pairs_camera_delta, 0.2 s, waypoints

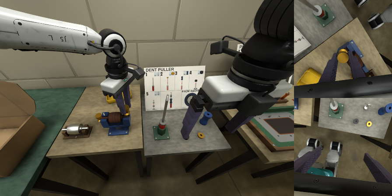R 174 91 288, 0 73 68, 99 -8 9, 128. L -94 44 447, 0 73 68, -39 63 -67, 31. Base. Camera 476, 0 -73 -68

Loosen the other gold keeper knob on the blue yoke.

R: position x=+0 y=+0 z=+0 | L: position x=+0 y=+0 z=+1 rotation rx=+0.0 ry=-20.9 rz=-19.5 grip=-13 | base forward=+0 left=+0 turn_left=+0.0
